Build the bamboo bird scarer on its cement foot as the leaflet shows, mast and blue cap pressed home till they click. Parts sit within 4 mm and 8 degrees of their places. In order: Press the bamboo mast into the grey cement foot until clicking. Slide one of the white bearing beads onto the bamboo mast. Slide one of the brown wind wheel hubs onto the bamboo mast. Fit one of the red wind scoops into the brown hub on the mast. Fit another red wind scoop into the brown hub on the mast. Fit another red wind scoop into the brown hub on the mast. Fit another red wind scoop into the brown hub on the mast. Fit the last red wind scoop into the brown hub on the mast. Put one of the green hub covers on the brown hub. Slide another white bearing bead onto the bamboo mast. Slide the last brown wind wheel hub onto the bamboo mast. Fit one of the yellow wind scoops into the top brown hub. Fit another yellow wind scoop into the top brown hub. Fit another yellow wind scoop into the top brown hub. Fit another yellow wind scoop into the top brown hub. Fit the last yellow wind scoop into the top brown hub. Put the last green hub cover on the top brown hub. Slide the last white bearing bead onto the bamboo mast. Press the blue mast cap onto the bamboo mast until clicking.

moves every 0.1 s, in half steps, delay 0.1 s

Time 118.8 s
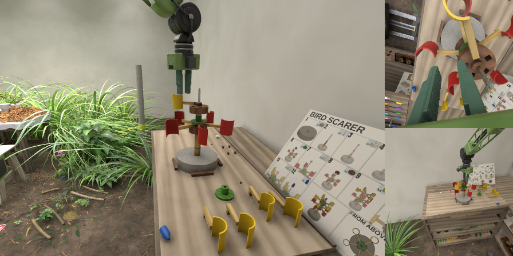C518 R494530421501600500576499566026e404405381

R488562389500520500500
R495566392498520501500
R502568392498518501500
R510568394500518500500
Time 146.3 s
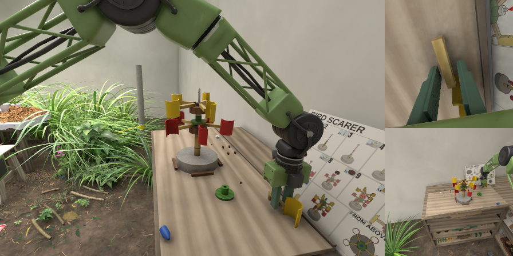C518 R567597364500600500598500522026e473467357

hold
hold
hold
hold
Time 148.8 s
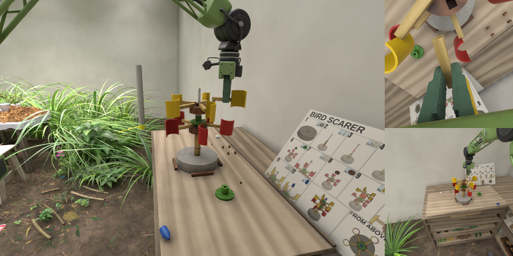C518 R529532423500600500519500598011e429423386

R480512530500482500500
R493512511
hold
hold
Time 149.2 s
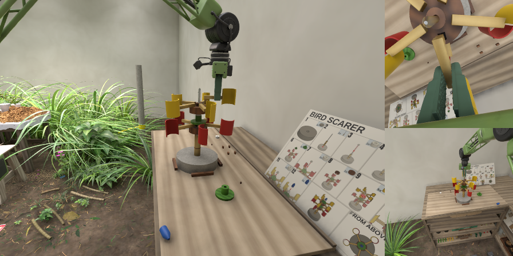C518 R525534429500600500507500600011e428423389

hold
R500512500
R500524500501498502500
R501530502
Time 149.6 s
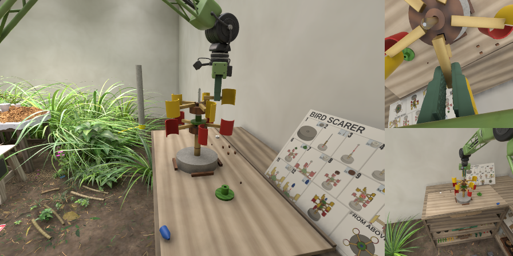C518 R525535429500600500507500600011e429424389

R502528499500500500500
R500520496500506500500
R499512494500510500500
R500504496500508500500
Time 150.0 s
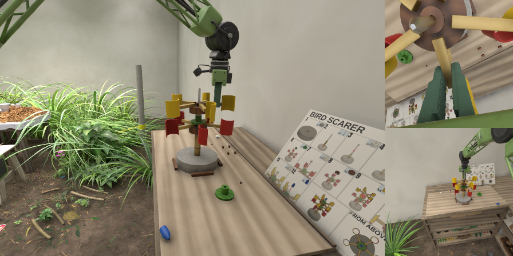C518 R525541428499600500510500600011e430425389

hold
hold
hold
R500500504500492500500
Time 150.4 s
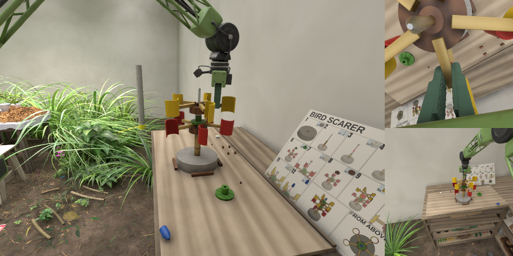C518 R525541428499600500512500599011e430425389

R501500509500486500500
hold
hold
hold
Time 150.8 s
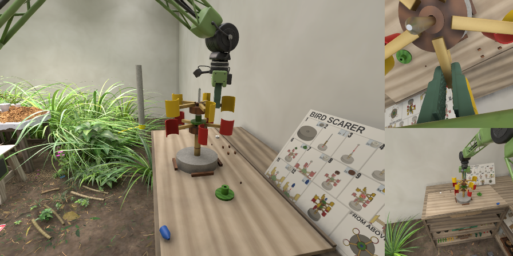C518 R525541429499600500506500600011e431425389

R500500500500500500515
hold
hold
hold
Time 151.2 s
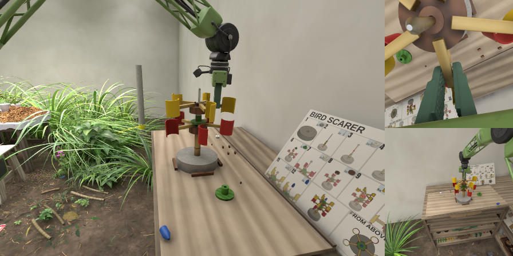C518 R525541429499600500506500600025e431425389

hold
hold
R500488500
R500466500
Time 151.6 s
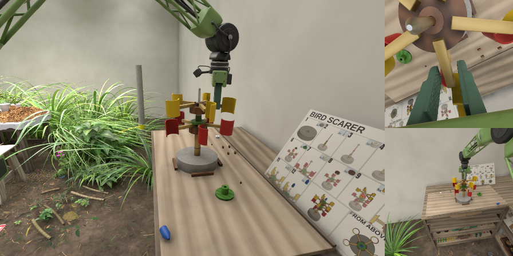C518 R525540429499600500506500600026e430425389

R508438493
R518414480500506500500
R538430457500514500500
R557482432500522500500
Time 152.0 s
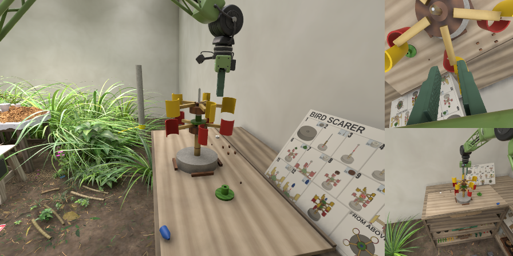C518 R529525425500600500510500599026e428422385

R566542415500526500509
R553574413500528500500
R530588417499526498500
R513600423499522498500
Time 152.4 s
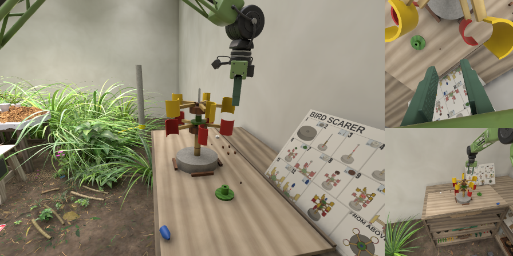C518 R540538407500600500530500595035e438429378

R495604429500520500500
R482606434500520500500
R473608437499518498500
R467608440499516498500
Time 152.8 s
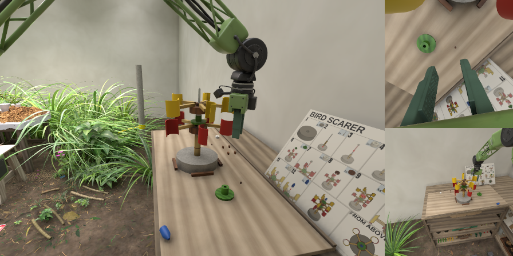C518 R537561392500600500543500590035e444432371

R468606445500516500500
R471604447500516500500
R476588459500512500500
R485566474
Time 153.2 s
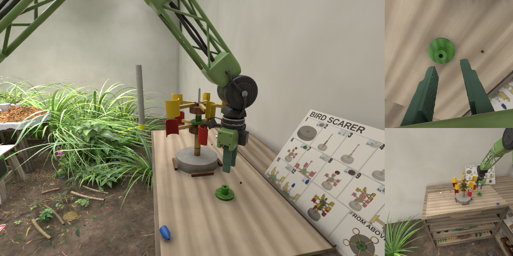C518 R531583381500600501553499585035e450438367

R493540488498502501500
hold
hold
hold
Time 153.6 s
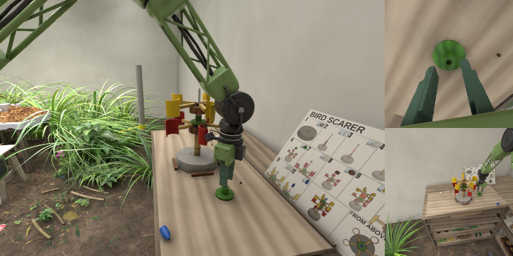C518 R530588380500600500554500584035e452440367

hold
R499522503
R499542503
R500550500
